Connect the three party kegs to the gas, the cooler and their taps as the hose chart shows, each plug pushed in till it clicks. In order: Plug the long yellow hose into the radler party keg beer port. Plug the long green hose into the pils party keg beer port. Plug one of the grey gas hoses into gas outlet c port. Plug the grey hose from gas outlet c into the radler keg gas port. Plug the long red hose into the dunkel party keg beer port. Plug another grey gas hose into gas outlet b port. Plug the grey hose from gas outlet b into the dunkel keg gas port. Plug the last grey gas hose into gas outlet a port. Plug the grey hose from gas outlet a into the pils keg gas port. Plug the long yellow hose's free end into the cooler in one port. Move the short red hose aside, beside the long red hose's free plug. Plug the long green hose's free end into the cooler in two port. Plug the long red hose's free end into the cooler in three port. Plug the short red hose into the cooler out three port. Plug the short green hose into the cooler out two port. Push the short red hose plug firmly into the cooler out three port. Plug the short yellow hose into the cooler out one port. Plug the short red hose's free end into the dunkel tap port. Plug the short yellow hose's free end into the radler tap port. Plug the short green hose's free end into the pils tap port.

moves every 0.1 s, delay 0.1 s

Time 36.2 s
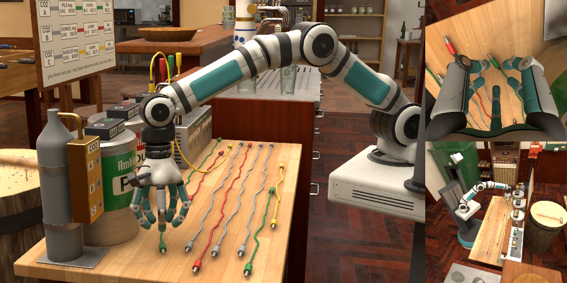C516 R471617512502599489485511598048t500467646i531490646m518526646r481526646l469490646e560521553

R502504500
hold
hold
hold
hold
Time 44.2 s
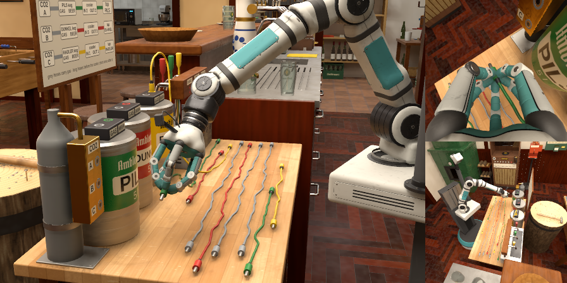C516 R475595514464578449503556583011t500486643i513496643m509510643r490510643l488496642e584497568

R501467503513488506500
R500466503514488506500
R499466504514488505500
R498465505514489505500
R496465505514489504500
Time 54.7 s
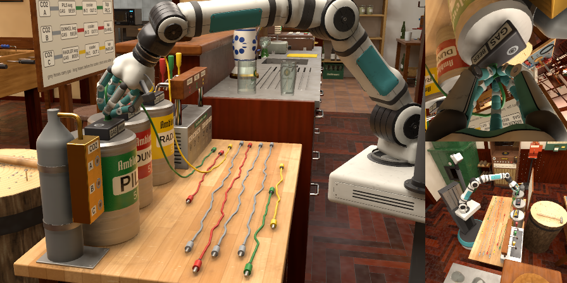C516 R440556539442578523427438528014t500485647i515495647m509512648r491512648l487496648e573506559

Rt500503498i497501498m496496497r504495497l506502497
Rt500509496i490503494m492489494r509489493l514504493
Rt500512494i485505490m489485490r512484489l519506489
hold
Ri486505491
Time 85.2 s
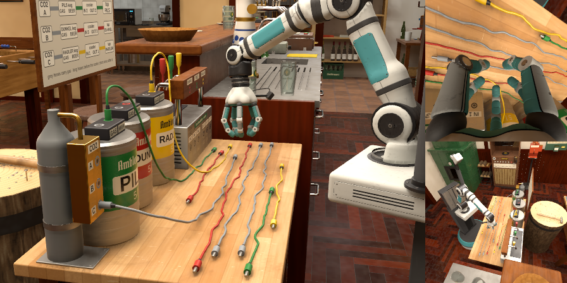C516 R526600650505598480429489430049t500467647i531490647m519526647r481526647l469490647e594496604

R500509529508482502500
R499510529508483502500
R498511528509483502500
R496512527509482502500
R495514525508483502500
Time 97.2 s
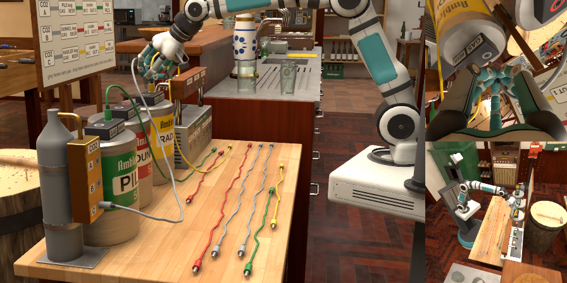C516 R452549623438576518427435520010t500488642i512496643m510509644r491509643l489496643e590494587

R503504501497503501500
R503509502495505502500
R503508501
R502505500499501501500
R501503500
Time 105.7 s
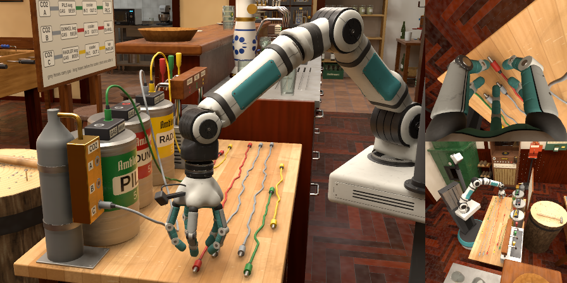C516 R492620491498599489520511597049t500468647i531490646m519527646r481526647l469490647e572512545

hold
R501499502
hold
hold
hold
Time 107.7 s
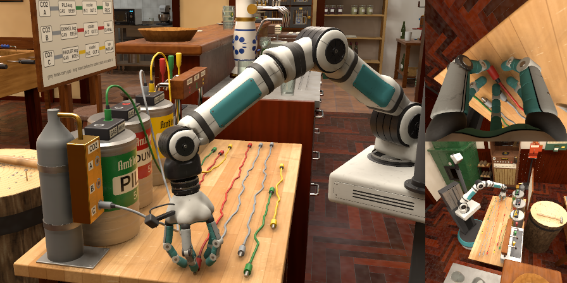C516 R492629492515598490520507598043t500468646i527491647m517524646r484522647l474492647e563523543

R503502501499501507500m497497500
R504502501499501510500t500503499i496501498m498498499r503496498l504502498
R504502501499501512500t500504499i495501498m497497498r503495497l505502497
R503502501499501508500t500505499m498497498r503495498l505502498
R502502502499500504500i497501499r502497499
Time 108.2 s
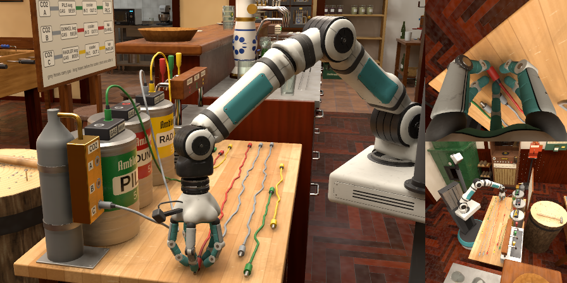C516 R492630492500599487520513597035t500469646i521493645m514520646r488517645l479493645e568516544

R501502502499500502500m499498499
R502502502499500501500t500503499l502501499
R501502501499500500500i499501499
hold
hold
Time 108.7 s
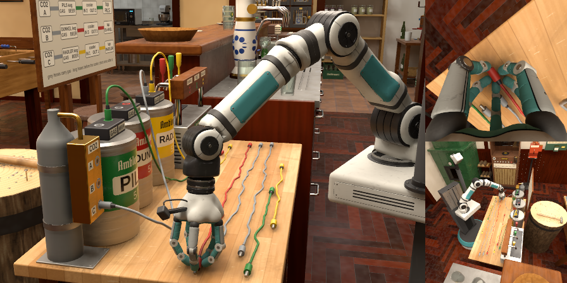C516 R492630492496599484520516597029t500471646i519494644m513517644r489514644l483495644e570514545

R502501502
hold
R502501502498500500500t500502500i501499501m500500501l499499501
R502501503491500502500i502499501m501501501r500501500l498499501
R502500504485500503500t500501500
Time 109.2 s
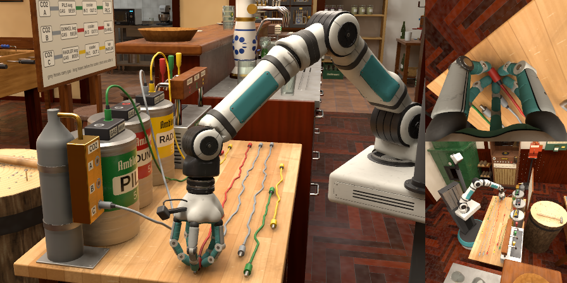C516 R492630492496598482520518596029t500471645i518494644m513517644r489514644l483495644e570514546

R502499504483500503500r499501501
R501499504483500503500i501500501l499500501
R501499504482500504500m501502502r499501501
R502499503482500504500r499502501l499500501
R502500504482500504500
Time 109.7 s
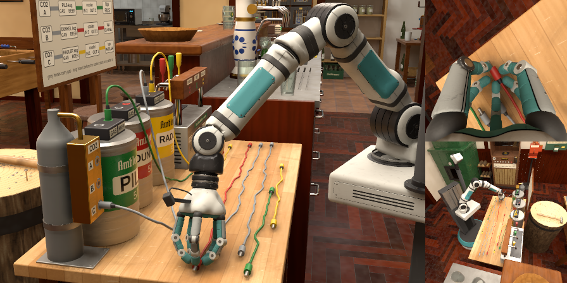C516 R492629493491588454518547587028t500472646i520494645m512517644r489515645l481494645e571509554

R502501504482500504500
R502502504482500503500m501502501
R501503503485500503500
hold
hold
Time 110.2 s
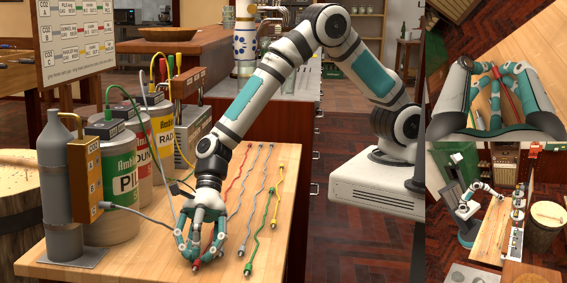C516 R492628494486570430515571569027t500472646i520494645m513517645r489512644l481494646e568510559

hold
Rt500501500i499500500m500501500r500503501l502500499
Rt500506498i493502496m496496497r504498497l508502496
Rt500511496i486504492m492490493r508492493l515505492
Rt500513494i483505490m490487491r510489491l517506490
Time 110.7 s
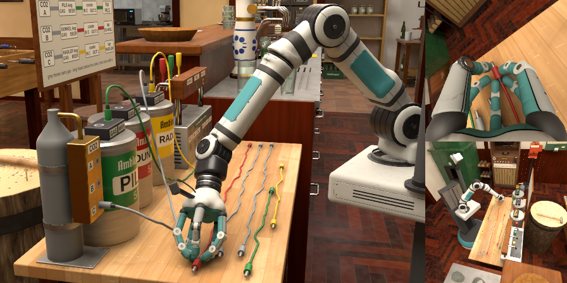C516 R492628494486570430514572568024t500474645i519494645m512516644r490511644l483494645e568510559

Rt500508497i489503495m492490494r507493495l511504494
Rt500505498i494502497m492492494r504495497l508505495
Rt500503499i495503498
Rm494493495r503495497l507506495
Rt500501500i498502499m495495497r502497499l505505497
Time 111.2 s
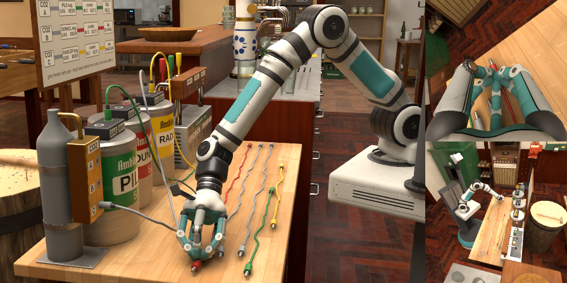C516 R492629494486569429514573567007t500484641i506497639m508509641r497505639l493495640e567510559

Rt500495503i506499504m501502502r497504504l496502502
Rt500492504i510498506m504506504r495508506l491501504
Rt500495503i507499505m502504503r497505505l494501503
Rt500503499i498502499m497497498r500500501l503503498
Rt500511495i487504492m492490493r505494496l513505492
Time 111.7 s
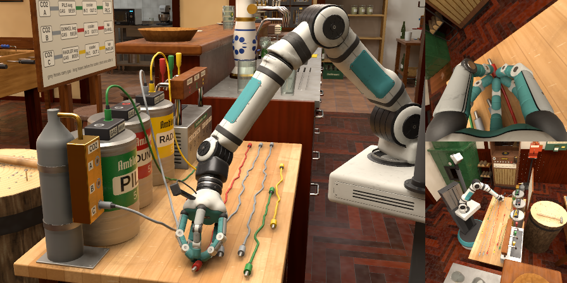C516 R492629494485569429514573567014t500478645i514495644m510512644r496506641l486495644e567510559

Rt500512494i485505490m490488491r506492494l516506490
Ri488504493
Rt500503499i493503496m493492495r503496498l510505495
Rt500494505i508498506m503505505r495508508l492499505
Rt500496504i505499505m502503504r497506507l495500504
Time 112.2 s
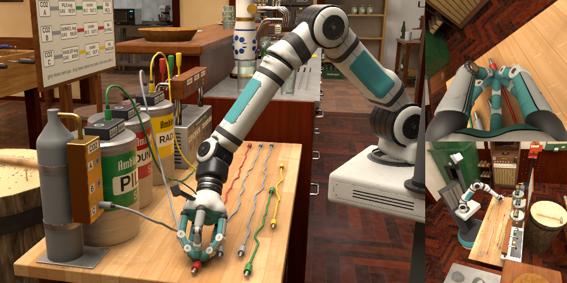C516 R492629494485569429514573567004t500486642i508496641m508509642r498503639l491496642e567510559

Rt500499503m500501503r498505506l497501503
Rt500503501i499501502m498498501r499502505
Rt500504500i497502500m497497500r499502504l503501500
Rt500505500i496502500m496496500r500500505l504502500
Rt500505500i495502500m495495499r501500505l505502500
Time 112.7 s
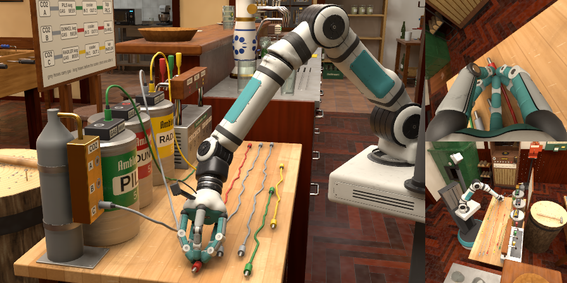C516 R492629494485569429514573567006t500485646i512496647m510511647r499502644l486496647e567510559

Rt500505500i494502499m495495499l506502499
Rt500506500i491503501m493493501l508503499
Rt500508499m493493500l509503500
Rt500509498l510503500
R502501500500500500500t500506496i489504494m493492495r502501500l511504495
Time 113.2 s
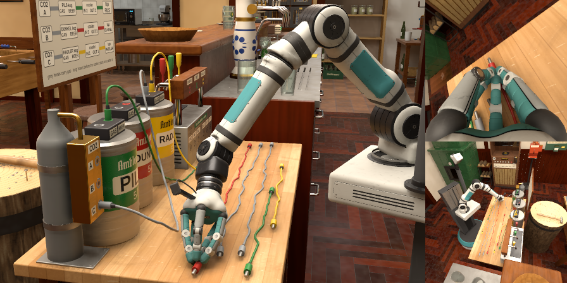C516 R492628494485568429514573567001t500487649i511496652m507509652r500499647l487496651e567510559

Rt500507495i488505493m492490493r503500499l512504491
Rt500508495i487505494m492489494r504498498l513504492
R501498500m491489494r503499498l514505494
R501493500t500508496
R501485500r502501499
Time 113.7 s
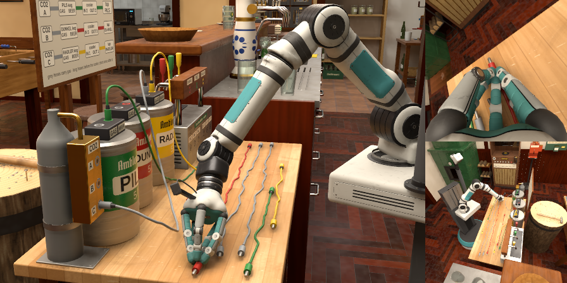C516 R492628494485568428514573567001t500487649i511496652m507509652r500499647l488496651e568510559

R502478500i488504494
R502475500t500507496l513504494
R501476500
R501484500
R501493500t500506497
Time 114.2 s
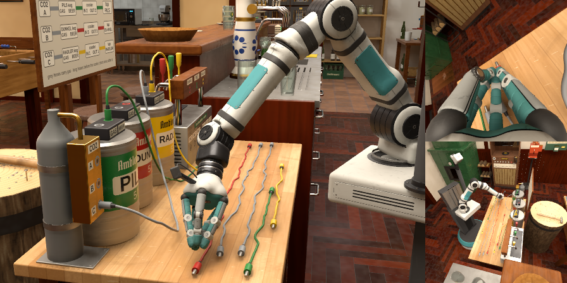C516 R493618494485568429514573567001t500487649i511496652m507509652r501499647l489497652e573505561

Ri489504495r500502499
hold
hold
Rt500501498i494502497m494492496r498505501l509503495
Rt500493499i505498498m501500497r492513502l499499496
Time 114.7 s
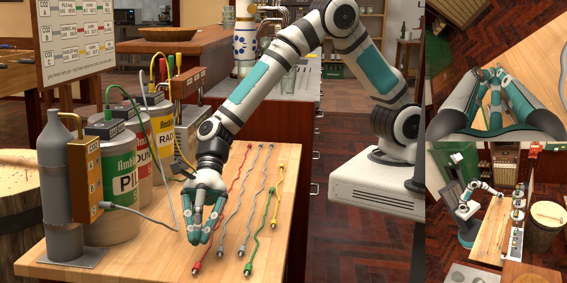C516 R493616493485568429514573567000t500488648i510496652m506510652r500500646l488497652e574505561

Rt500487499i515495499m506507495r487520501l490496497
Rt500488500i514495497m508510497r487520501l491496496
Rt500493500i510497497m505507496l493497497
Rt500498500r496506500
Rt500501500i501500499
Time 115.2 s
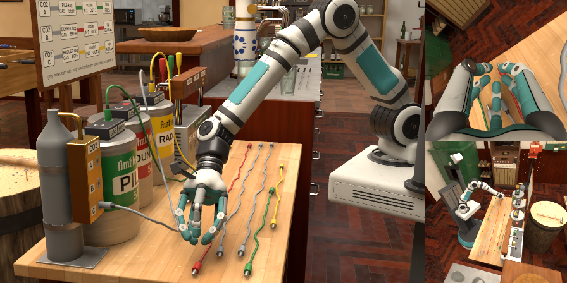C516 R493616493485568429514573567029t500475647i522492648m512517648r488518646l481494647e574505561

Rr500500501l499500500
Rt500502500
R501498500i499501500r500499500
hold
R501497501r500499500
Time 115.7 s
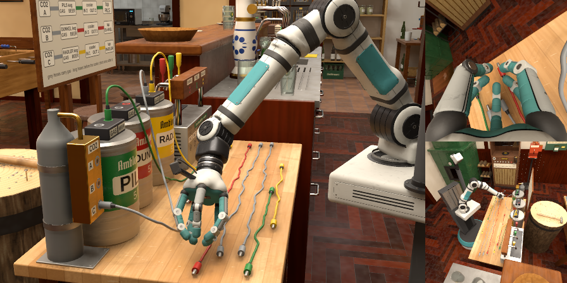C516 R493616493485568429514573567030t500477647i522492647m513518647r487520647l479493647e574504561

R501497501r500499500
R501496500t500501499i499500499
R501492500
R501488500t500499500i501500500m501501500l498500500
R501486501t500495500i505498500m503504500r497503500l495499500
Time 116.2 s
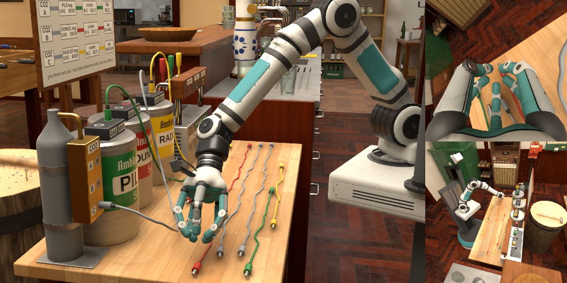C516 R493614493485568429514573567028t500478646i521493646m513518647r487519646l479493647e575504562

R501485500t500492500i508497500m505507500r495506500l492497500
R501487500t500491500i509497500m506508500r495507500l491497500
R501490500t500494500
Rm502503500
hold
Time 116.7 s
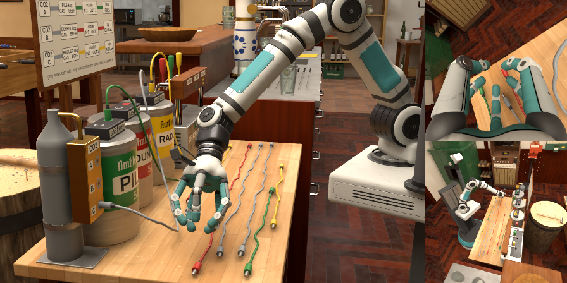C516 R492608493485568429514573567046t500468647i530490647m518525647r482525646l470490647e578501563

hold
hold
R506495497505499499500
R510492494511499497500
R511490492516499496500
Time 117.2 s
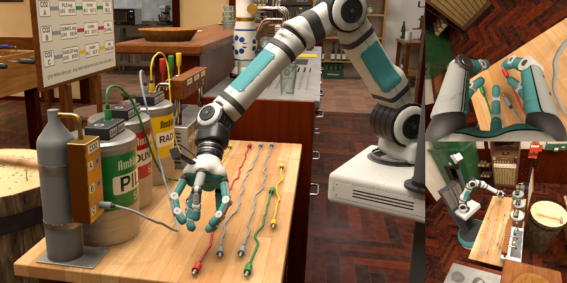C516 R493608493486570430514571569048t500467646i531490647m519526647r481526646l469490647e579501562

R511492492518500496500
R509494494518500496500
R506498496518500496500
R499503499519500496500
R494507502519500497500
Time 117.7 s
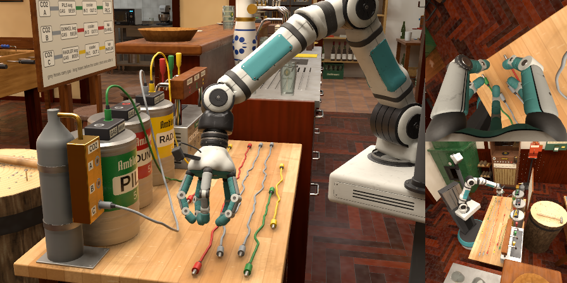C516 R498605490493589456518545588048t500467646i531490647m519526647r481526646l469490647e583499557

R491510504517500498500
R490513505515501498500
R492516504513501499500
R494518502510500499500
R497517500
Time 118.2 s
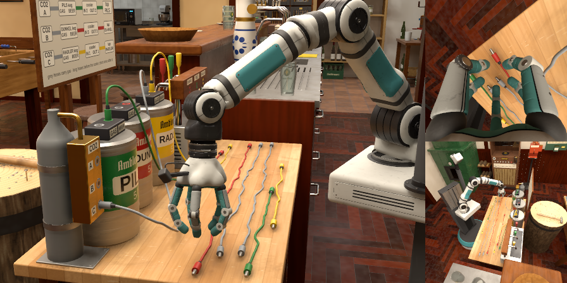C516 R493612493497599484520516597048t500467646i531490647m519526647r481526646l469490647e576507549

R499516499
R501511499
R501507499
R501504500
hold
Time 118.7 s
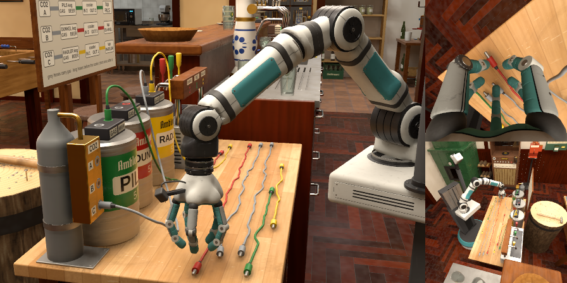C516 R492619492498599489520512597048t500467646i531490647m519526647r481526646l469490647e572511546

hold
hold
R500503498501501496500
R500508495501501491500
R499511493501501488500
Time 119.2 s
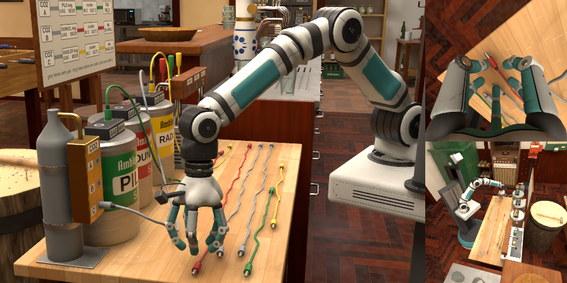C516 R492621492500599489521511597048t500467646i531490647m519526647r481526646l469490647e571513545

R499510494501501489500
R500511497501501494500
R501512500500501498500
R501510500
R501507501
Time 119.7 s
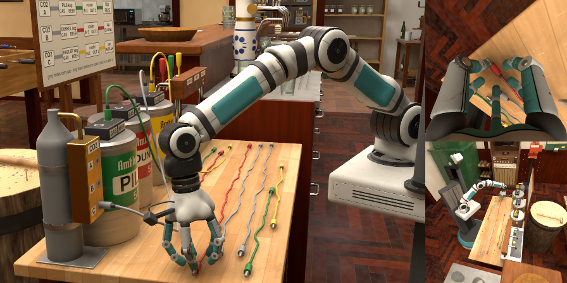C516 R492627489515598491524506597048t500467646i531490647m519526647r481526646l469490647e564523542

R501504501
R501502501t500501500i498501500m499499500r501499500l502500500
Rt500504500i495502500m497496500r503496500l505501500
hold
Rt500504500i495502500m497496500r503496500l505502500
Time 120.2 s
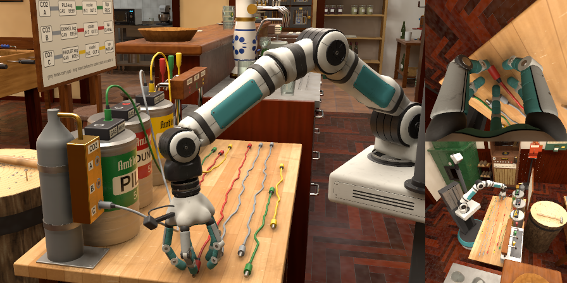C516 R492629489514598490524507597046t500468646i530491647m518525647r482525646l470490647e563523542

R502502501500500501500t500505500i495501500m497496500r503496500l505502500
R502503502500500504500m498497500
R503503502500501507500t500505500
R504504502499501510500t500503499i497501499m498497499r502498499l503501499
R505504502499501511500t500505498i494502498m496495498r503495498l506502498
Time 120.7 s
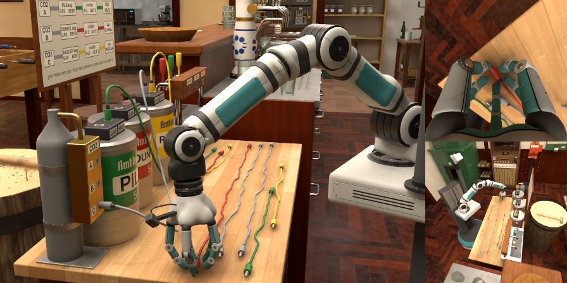C516 R492629489508599488524510597036t500471647i523492647m514520647r486520647l477492647e565520542

R504504502499501508500t500506497i493502497m496495497r504495497l506502497
Rt500506498i495502498m497496498r503496498
R501503502500500501500
R501503502499500501500
hold
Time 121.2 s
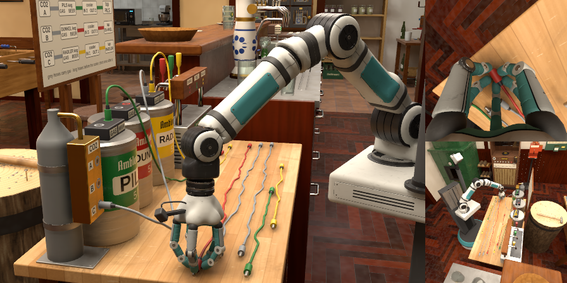C516 R492630489496599485524515596027t500474646i517495644m511516645r489515644l483494644e570515544

hold
hold
R502502502494500501500i501500500m500499500r500500501l500500501
R503502504487500503500t500502500i502499501m501500500l499500501
R503500505484500504500r499501500
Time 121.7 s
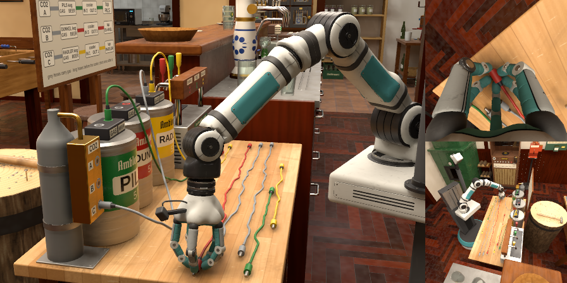C516 R492630489495598480524520595026t500474646i516495644m511515645r489515645l483494644e570514545

R502500504483500504500m500501501r499502501l499500501
R502500504482500504500
R502500504482500504500m500502502
R502500504483500504500m500502501l499500500
R502501504483500504500
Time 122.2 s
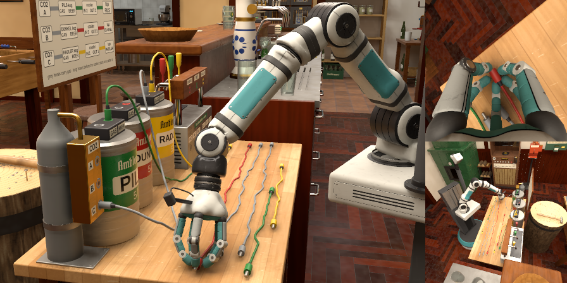C516 R493629490488586451521551584026t500474646i518494645m511515645r489515644l481494645e571509553

R502501503483500505500i501500501
R502502503483500504500
R501503503489500503500r500504501
Rr500505501
Rr501506502
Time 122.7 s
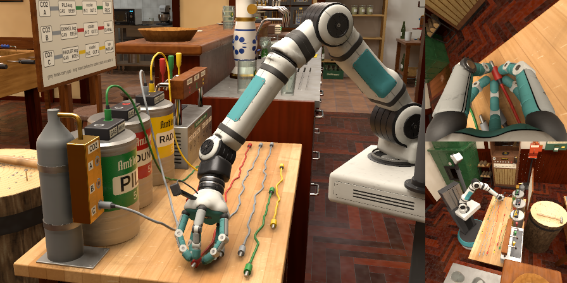C516 R493628491483570430518572568024t500476646i519494646m512517645r488510644l481494645e569509558

hold
hold
Rt500503499i495502498m497496498r503503500l505501498
Rt500508497i488504494m493490495r507497496l511503495
Rt500513494i482506490m489485490r511492492l518505491
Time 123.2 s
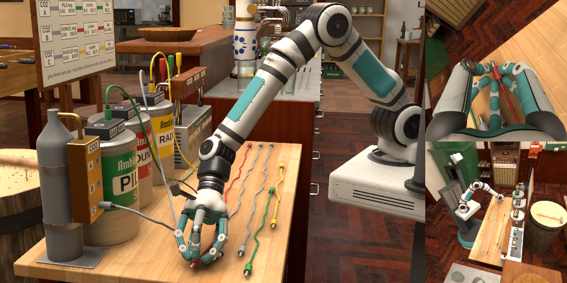C516 R492628491483570431518571568023t500476646i518494646m511516645r489509644l481494645e569510558

Ri485505490m490487490r509493492l515505491
Rt500508496i485506490m491488491r510493492l512506492
Ri485506491r510493493
hold
Rl512506493
